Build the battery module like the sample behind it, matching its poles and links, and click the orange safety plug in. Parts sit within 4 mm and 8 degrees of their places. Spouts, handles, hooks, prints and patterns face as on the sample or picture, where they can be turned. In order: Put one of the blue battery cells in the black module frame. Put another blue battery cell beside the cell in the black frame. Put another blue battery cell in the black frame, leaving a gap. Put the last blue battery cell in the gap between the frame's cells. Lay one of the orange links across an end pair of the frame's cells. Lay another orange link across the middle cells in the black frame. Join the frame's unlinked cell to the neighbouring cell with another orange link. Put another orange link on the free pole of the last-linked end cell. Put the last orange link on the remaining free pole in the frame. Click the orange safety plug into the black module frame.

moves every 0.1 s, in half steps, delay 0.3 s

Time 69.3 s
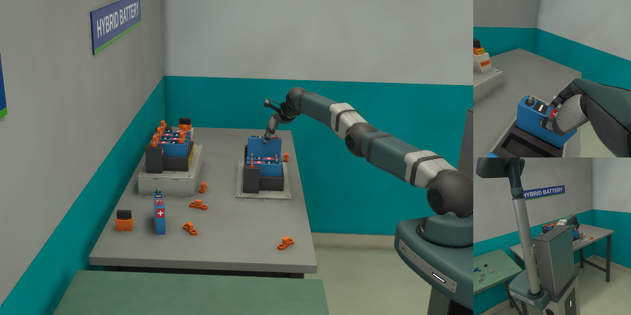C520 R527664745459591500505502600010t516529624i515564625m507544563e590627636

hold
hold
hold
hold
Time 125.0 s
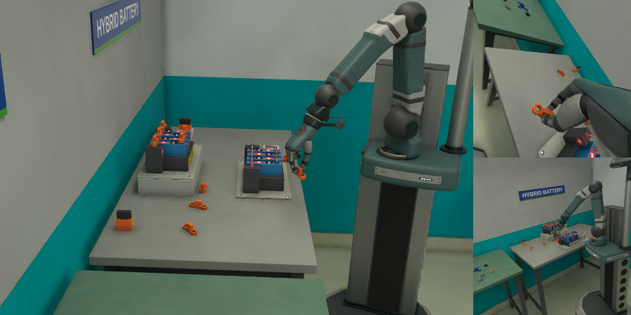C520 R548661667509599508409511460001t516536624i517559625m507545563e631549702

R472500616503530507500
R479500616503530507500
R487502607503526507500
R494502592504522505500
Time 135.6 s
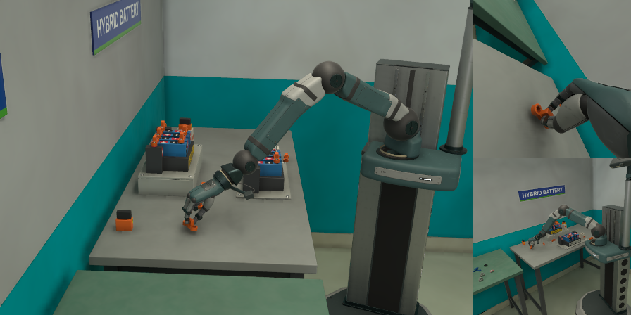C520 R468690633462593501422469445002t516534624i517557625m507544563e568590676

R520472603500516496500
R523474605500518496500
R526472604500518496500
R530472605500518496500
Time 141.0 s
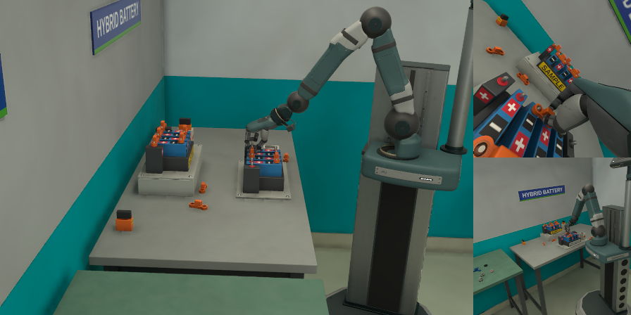C520 R515668728483598514402482508000t515537623i516557625m507545563e607554710

Rt500496500i499505500
Rt500493500i499506499m500498503
Rt500493501m500499504
Rt500495501m500499508
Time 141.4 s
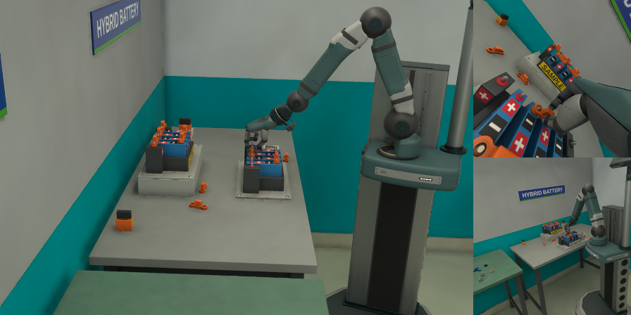C520 R515669728484598514402483508002t515535623i516559626m507545563e607554710

Rt500499501i500501500
Rt500501500m500500503
R498498499t500502500m500500502
R500490500m500500502
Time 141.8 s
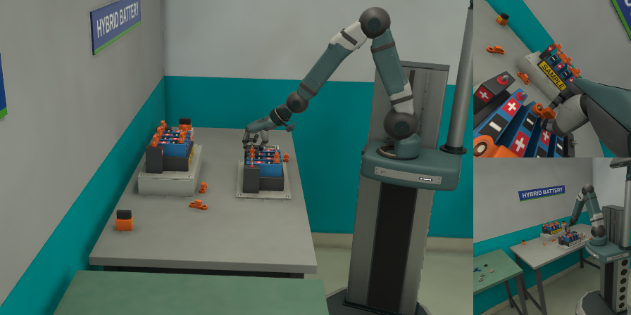C520 R515669728484598514402483508012t515528624i515565625m507543567e607554710

R500480500t500499500i500501500
R498464499m499500502
R492452493502496497500m499500502
R472452476508482491500
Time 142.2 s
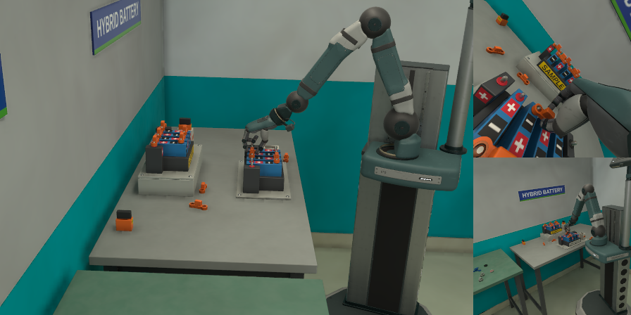C520 R515668728484598514402483508011t515529624i515565625m507543572e607554710

R451466457516470484500
R438494444520462479500
R435518438521458480500
R435530433521456480500t501507499i501494499m500500499
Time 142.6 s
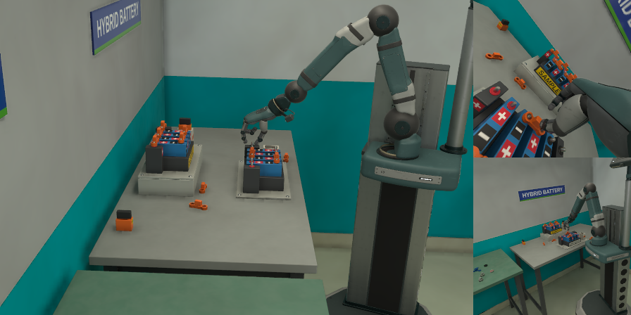C520 R512659726486598516401485502012t515527624i515566625m506543574e612552708

R438536428520456482500t501500500i499500500m500501500
R440538424519456484500t500499500i499501500
R442538421519454484500i499503501
R445536418519454484500
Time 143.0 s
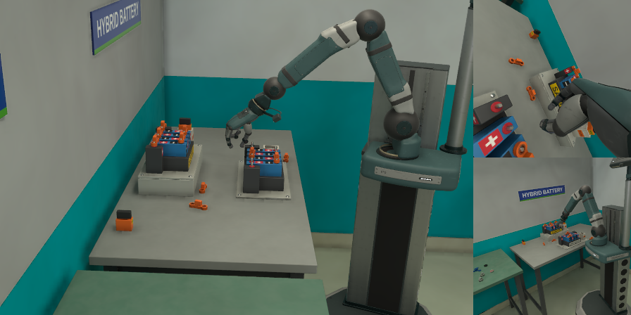C520 R499661715494596528404503471011t515528624i516565625m506543574e600557707

R448536415518454485500
R451538415518454485500
R453538411518454485500
R456538410517454487500
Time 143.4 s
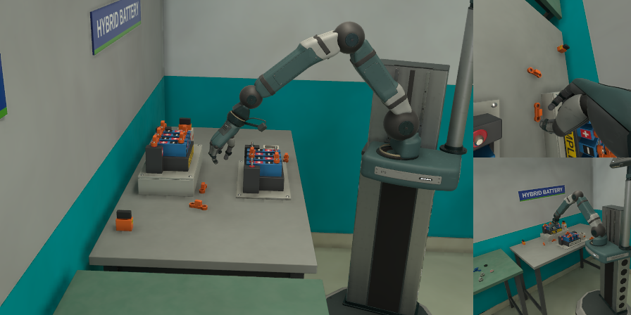C520 R486669699496592540421521443013t515528624i515567626m506544574e584566701

R461534414514456488500
R471526431512464491500
R481520451509474493500
R490516473
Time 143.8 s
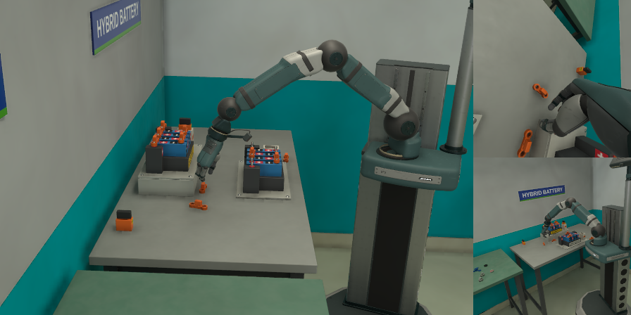C520 R476677681490586549448538423013t515527624i515567626m506544574e571580693

R496514491
R501506498500500500500
hold
R500500500
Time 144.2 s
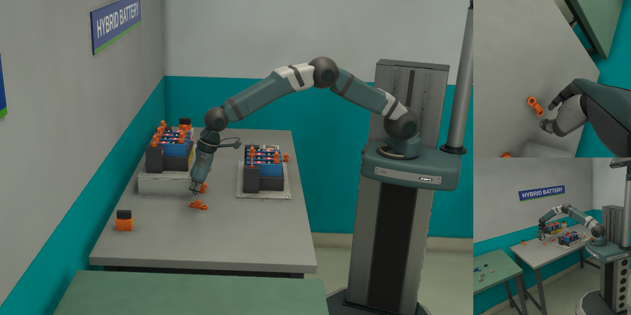C520 R471681671485584552466546418013t515527624i515567626m506544574e565590687

hold
R500502500
R500514500
R502530501
R502540501
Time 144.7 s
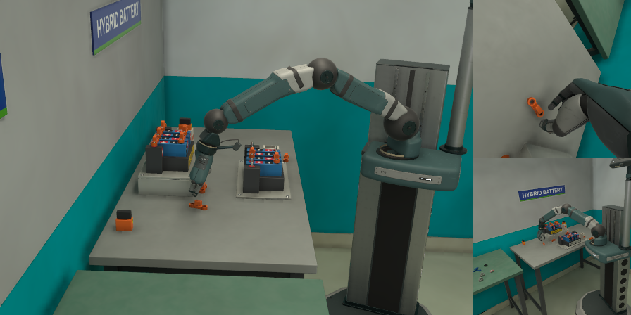C520 R471683671485584552466546418013t515527624i515567626m506544574e564591687

R500540500
R500534500
R500524500t500504501i500494500
R500516500
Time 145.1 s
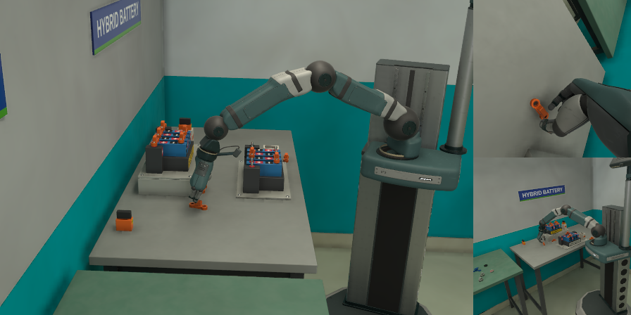C520 R471689671485584552466546418013t515527624i515567626m506544574e563593686

R500512500t500505500i501493500
Rt500506500i501493500
Rt500503499i500497499
Rt501507498i501494498m500500499
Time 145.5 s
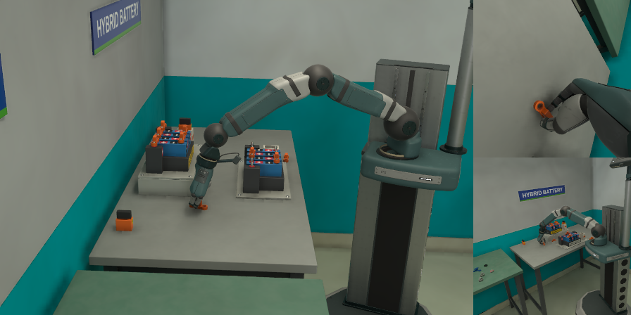C520 R471694671485584552466546418008t515530625i515562626m506544574e562596686

Rt501511496i502491496m500500497
Rt501510497
Ri501491497m500500497
Rm500500497
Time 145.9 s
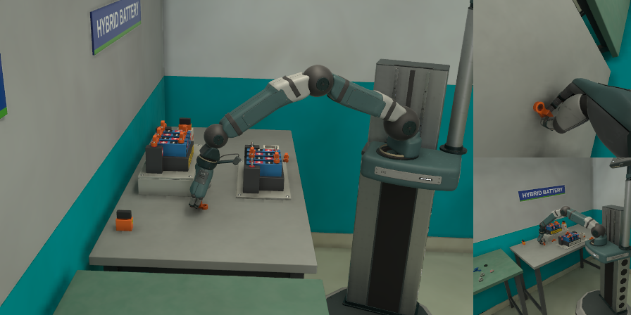C520 R471695671485584552466546418005t515532625i516559626m506544574e561596686

R502494501m500500497
R502488504499500502500
R505478510499504502500t501508498i501493498m500500497
R510470522497508501500
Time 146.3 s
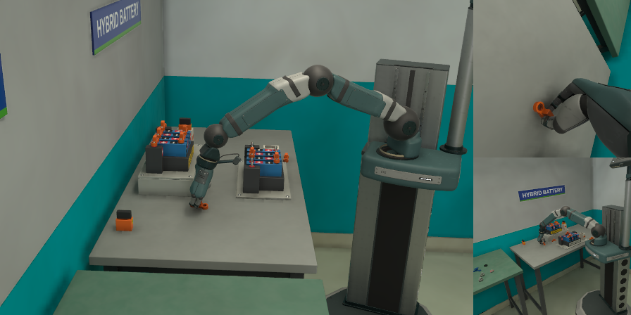C520 R471694671485584552466546418003t515534624i516558625m506544570e562596686

R517466541497514501500
R528464559495520501500m500500497
R537458574493528503500
R544454585493532503500
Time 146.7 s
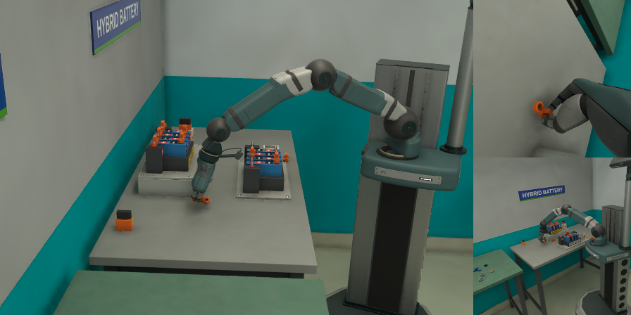C520 R472690673486584552463545418002t515535624i516558625m506544567e563592688

R550452588492534502500m500501498
R553452586492534502500
R557450583492534502500
R560450583491536504500
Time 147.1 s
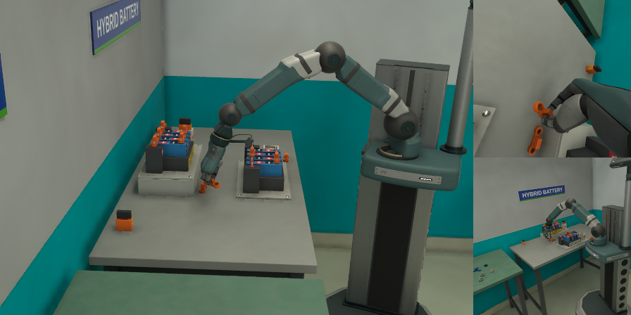C520 R480682688494586550447540425002t515535624i516558625m506545564e571579695

R563450582492536505500
R566450580492536505500
R570452575491536504500
R571456573491536504500
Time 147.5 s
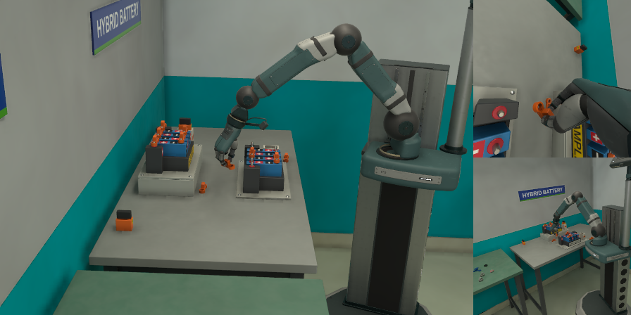C520 R494670707505590544426533441002t515535624i516558625m506546563e584566703

R573466569492536505500
R575478566492536505500
R576490560492536505500
R575498557492536505500
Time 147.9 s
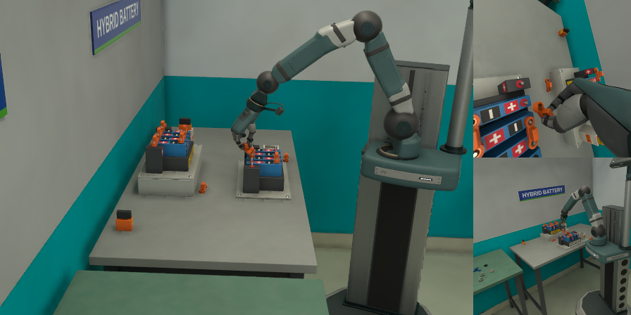C520 R510660721511593536412526461002t515535624i516558625m506546563e600557708

R572502550492534505500
R568502543492532505500
R551502531495524504500
R533502520498514503500
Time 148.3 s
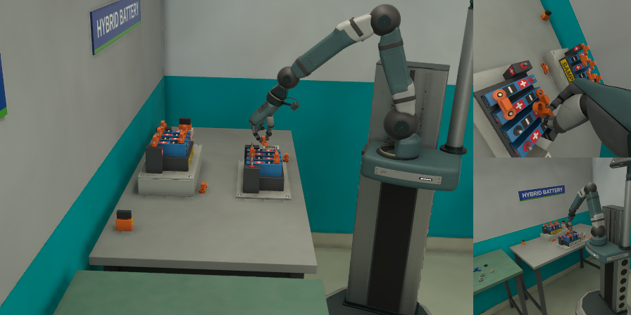C520 R526659732516595526403520485002t515535624i516558625m506546563e614551709

R516506512500506500500
R505508508
hold
R499502502
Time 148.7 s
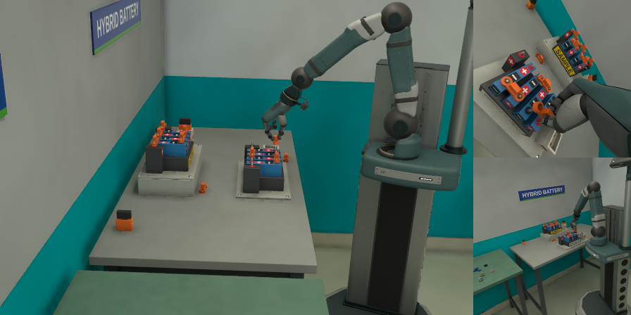C520 R536659737516597520401516499002t515535624i516558625m506546563e622550708

hold
hold
R502512501503502511500
R504522500505504522500
R504520500504502516500
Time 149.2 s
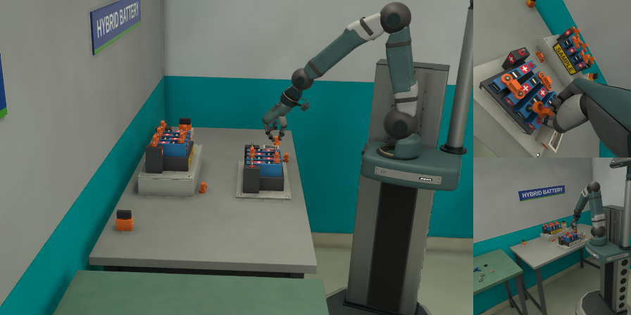C520 R536660738516596521401517499002t515535624i516558625m506546563e622550709

R502514501
R500512500
R500510500
R501508498
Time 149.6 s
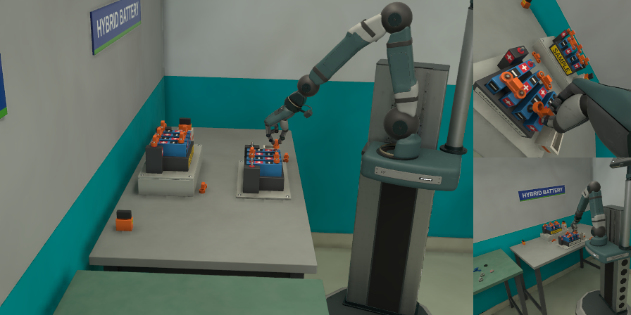C520 R536664738507597523400507501002t515535624i516558625m506546563e622550708

R499506497
R499508497
R499508497
R501506498
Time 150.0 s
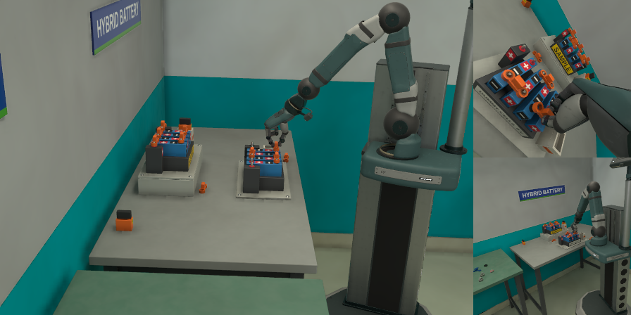C520 R536666738507597523400507501002t516535624i516558625m506546563e621550709

hold
hold
hold
R498508499t503515495i503485494m500499501
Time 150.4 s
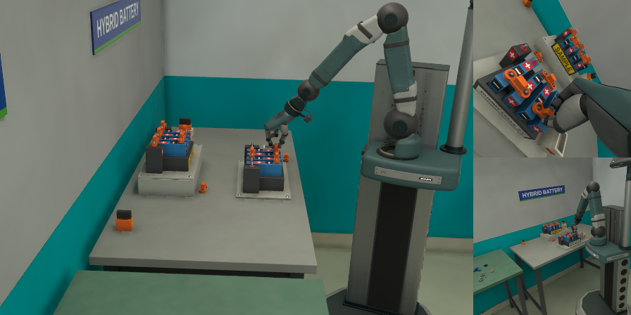C520 R536667738507597523400507501002t515535624i516558625m506546563e620550709

R498514499t504525490i505475488
R500518500t505529487i506471485
R501520498m500500499
hold
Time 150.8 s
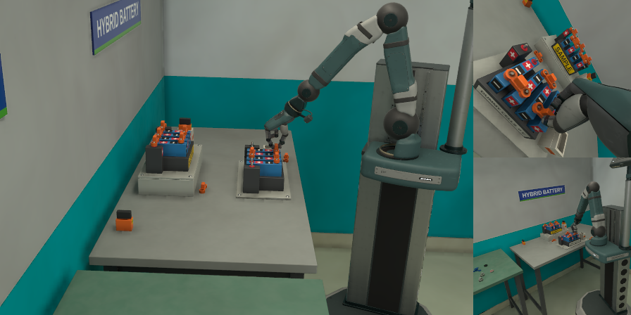C520 R536668738507597523400507501002t516535624i516558625m506545563e619550710

Rt504529487
hold
hold
R503512499
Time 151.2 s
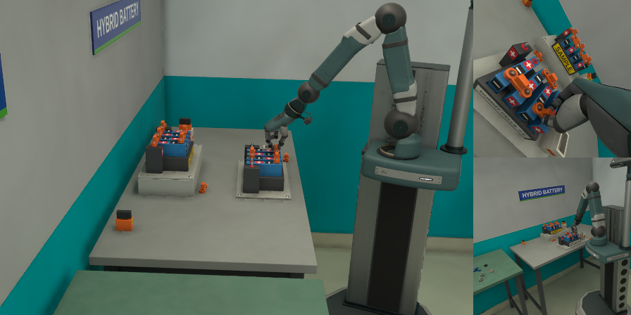C520 R536669738506597523400506501000t515535624i516556624m506545563e618550710

R503506499t503523491i504479491
Rt501508498i502492498
R501506498t500499500i500501500
Rt500497500i500503500
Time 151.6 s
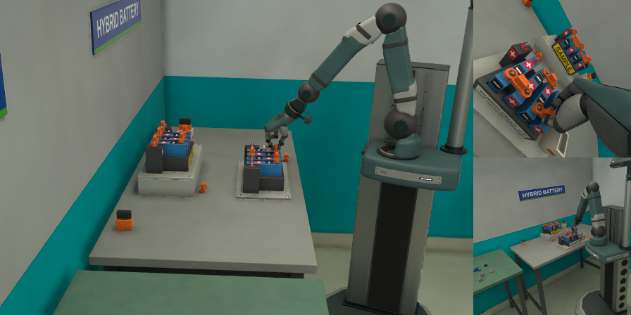C520 R536669738506597523400506501000t515536624i516556624m506545563e618550710

Rt500496500i499504500
hold
Rt500498500
Ri500501499
Ri500500499
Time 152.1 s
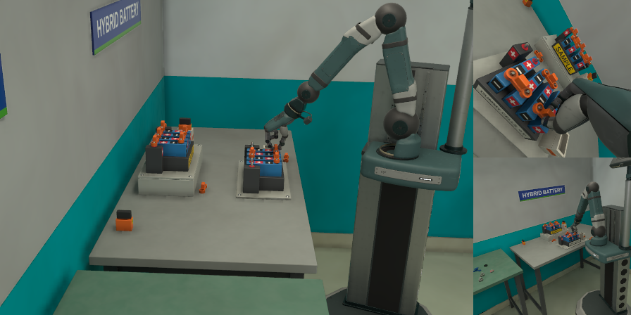C520 R536669738507597523400507501005t515532624i516560625m506545563e618551710

hold
R500498500
R500490500
R501478498t500497500i500503501m500500502
R501462491500496500500m500497504
R500450477502490497500i499504501m500499507
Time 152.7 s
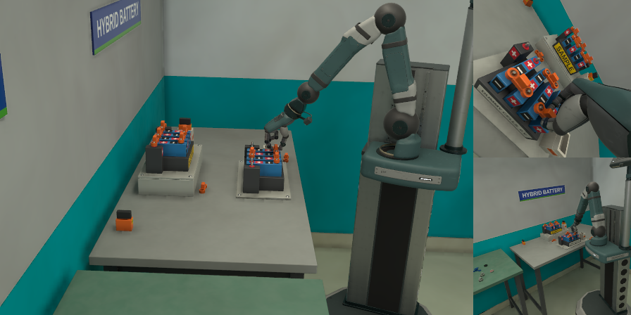C520 R536669738507597523400507501008t515531624i516562624m506545563e618551710

R501456444503476490500m500500504
R502472410505462484500m500500503
R507488392507454481500m500500502
R512496383507450481500m500500502
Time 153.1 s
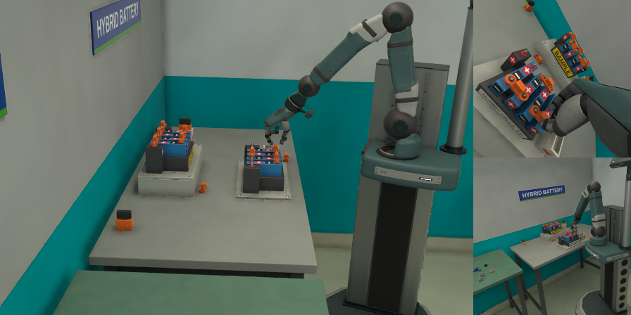C520 R536663736507597523400507499011t515528624i516564625m506543566e624549707

R521502384507448481500m500500502
R528506384509446482500m500500502
R534508385509446482500m500500502
R539510388509446482500m500500502
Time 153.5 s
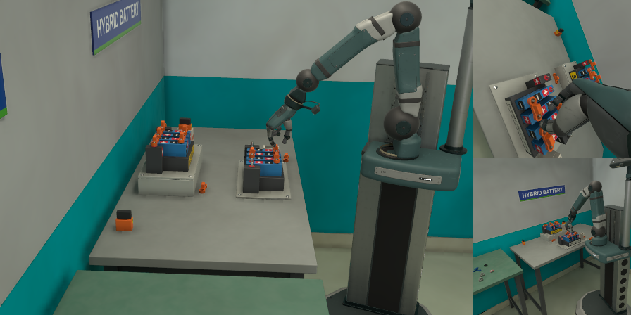C520 R538658715510594531408521467012t515528624i515566625m506543570e629549705

R547510395510446483500m500500502
R550510402509448485500
R546508420508458486500m500501502
R536506440506470490500
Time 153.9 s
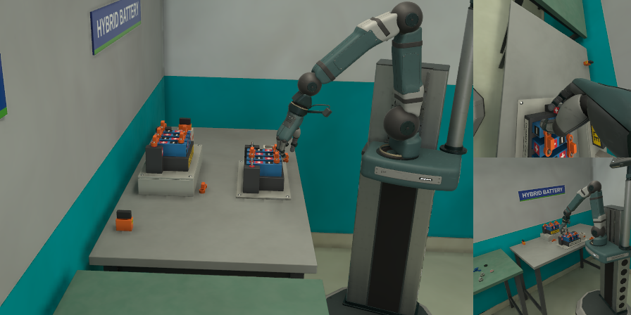C520 R544659694508591542431535437012t515528624i515566625m507543572e629549703

R521504466503484495500
R508502484501494498500
hold
hold
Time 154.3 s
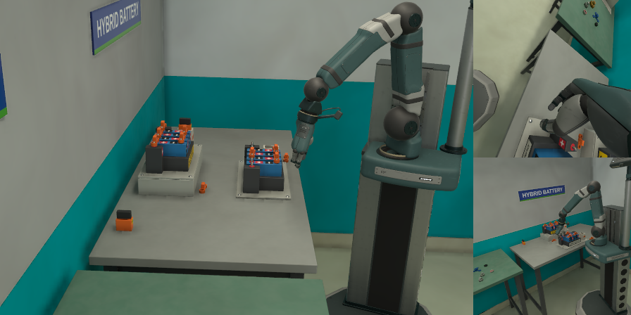C520 R553660678502587549458545421012t515528624i515566625m507543574e628549701

hold
hold
B500500498
B500500492
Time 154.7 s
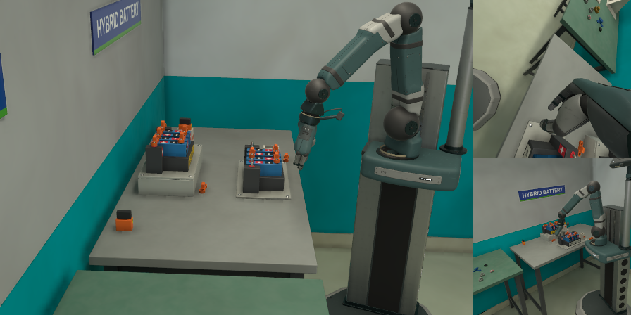C520 R553660676501587549460545420012t515528624i515566625m507544575e628549701

B500500484
B500500475
B500500467
B500500459
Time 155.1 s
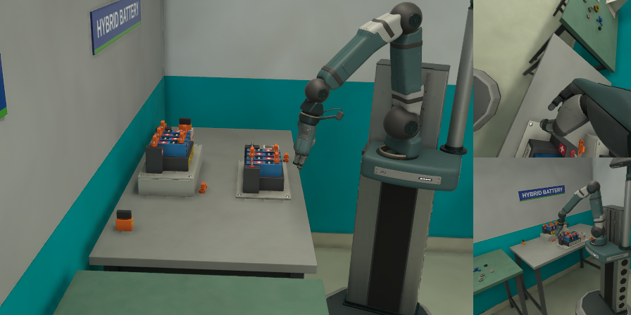C520 R553660677502587549459545421012t515528624i515566625m507544575e628549701

B500500452
R499500502 B500500445
B500500439
B500500433
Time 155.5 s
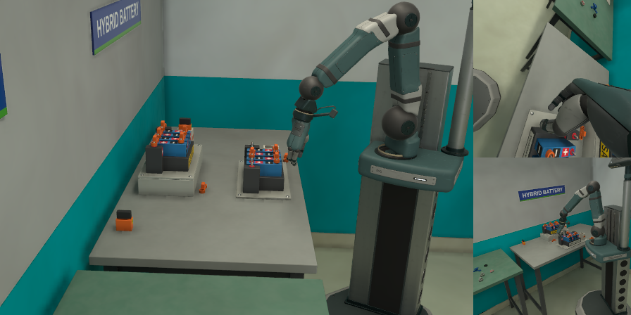C520 R549660687507587548451545426012t515528624i515566625m507544575e626549702

B500500428
B500500424
B500500422
B500500419
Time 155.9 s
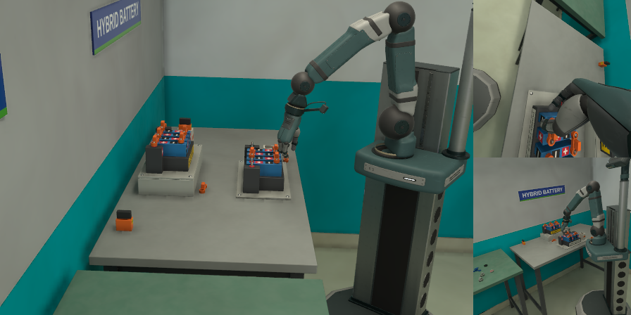C520 R545660705516587546438545436012t515528624i515566625m507544575e624549705

B500500417
B500500416
B500500416
B500500418
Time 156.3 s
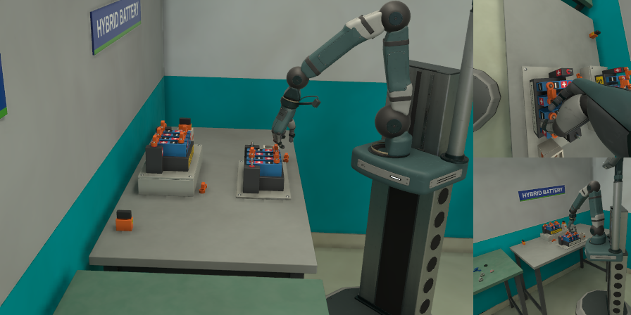C520 R545660725525587542426545450012t515528624i515566625m507544575e621549710

R502500501 B500500420
B500500423
B500500426
B500500430
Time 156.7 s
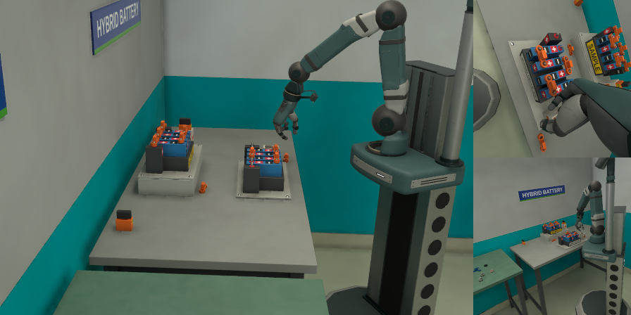C520 R550660752536587533415545473012t515528624i515566625m507544575e620549715

B500500436
B500500442
R500500500 B500500448
B500500455
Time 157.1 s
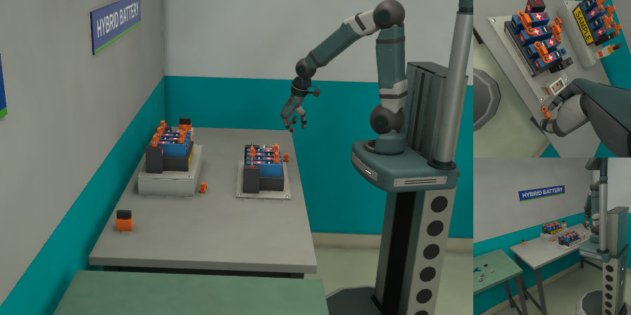C520 R560660771542587525411545492012t515528624i515566625m507544575e620549720

B500500463
B500500471
R498500499 B500500479
B500500488
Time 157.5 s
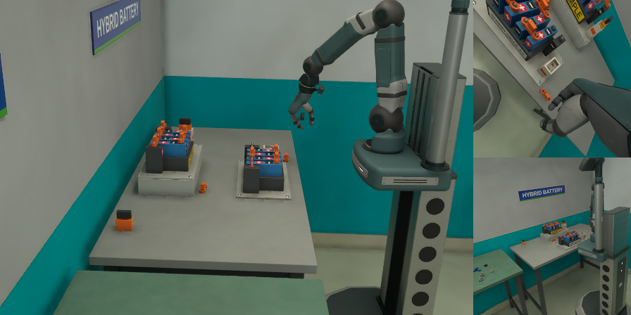C520 R569660782546587518411545505012t515528624i515566625m507544575e620549723

B502500496
B512500500
B528500501
B541500500
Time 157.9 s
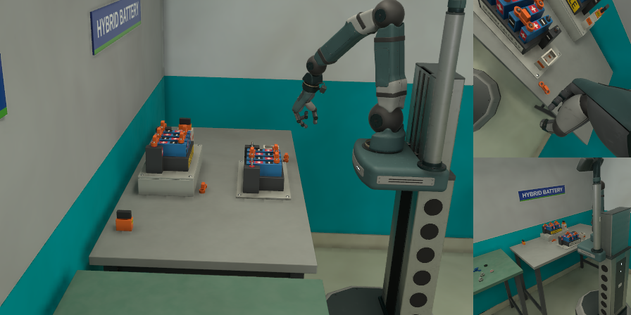C520 R572660786546587516411545510012t515528624i515566625m507544575e621549725

B546500500
B541500500
B528500500
B512500500
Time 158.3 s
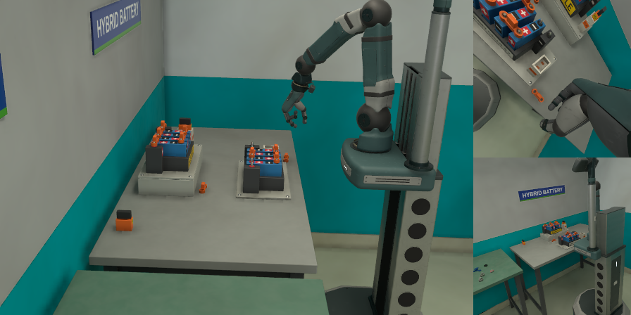C520 R559660786546587516411545510012t515528624i515566625m507544575e611549725

hold
hold
hold
hold
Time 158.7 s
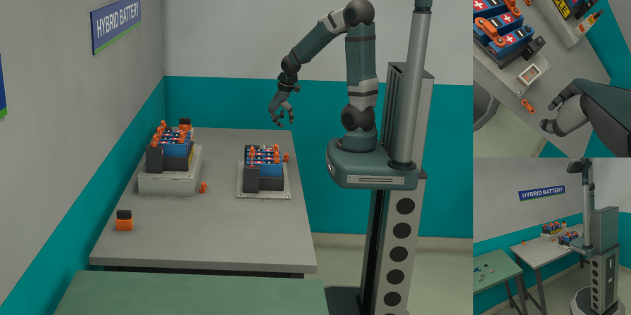C520 R549660787547587516412546510012t515528624i515566625m507544575e598549725

hold
R502506501
R502540501
R502576504
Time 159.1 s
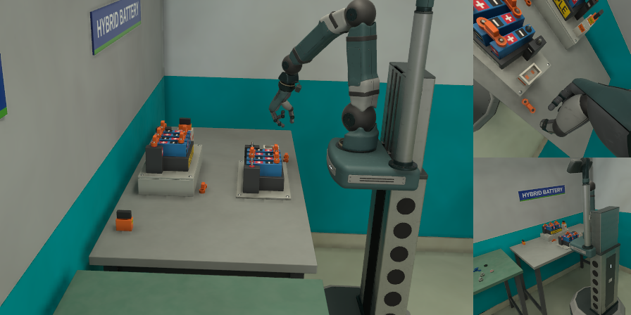C520 R550660787546587516411545510012t515528624i515566625m507544575e598549725

R504594505
R503590502
R503562499
R500530500
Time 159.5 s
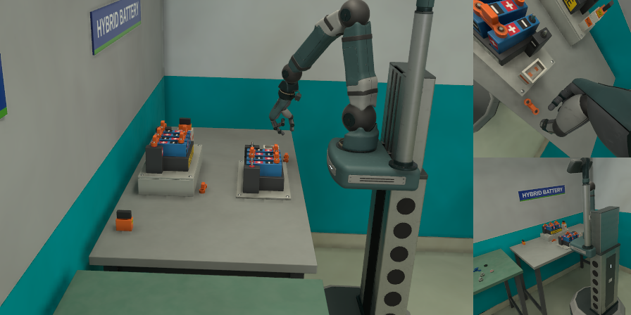C520 R550671787547587516412546510012t515528624i515566625m507544575e594550730

R500508500
hold
hold
hold
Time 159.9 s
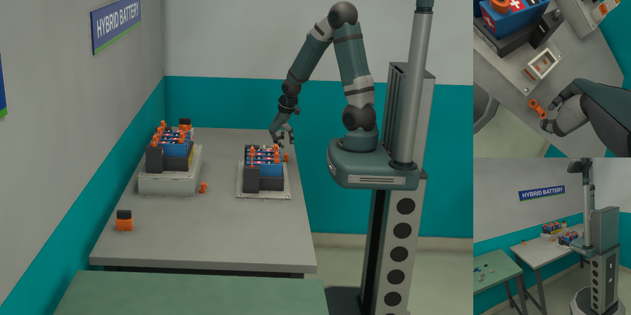C520 R551682787547587516412546510012t515528624i515566625m507544575e587553739

R500516500500502500500
R499532502
R499540502
R499538502
R500532500
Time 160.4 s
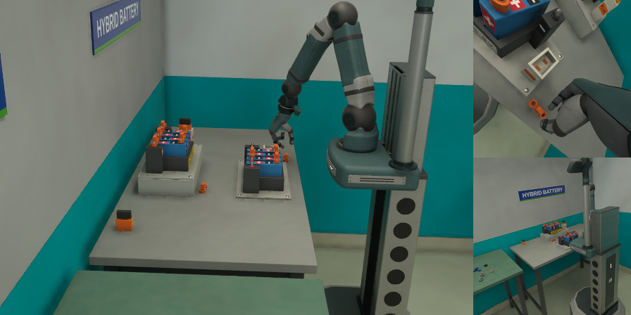C520 R551683787547587516412545510012t515528624i515566625m507544575e586553740

R498526499t501504500i501495500
R498518499
R500512500t500504500i500494500
Rt500503500i500495500
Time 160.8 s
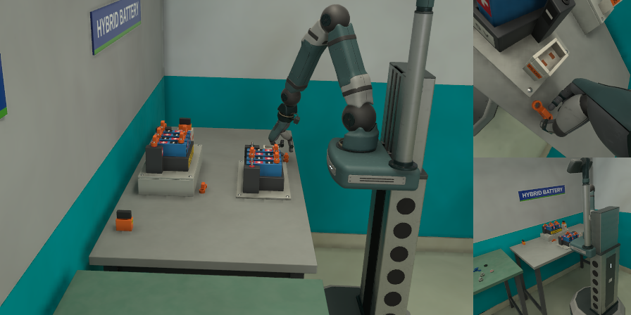C520 R550692788547587515412546511012t515528624i515566625m507544575e581556746

Rt500501500i500497499m500500499
Rt501506499i501494498m500500497
Rt501509497i501493497
Rm500500497
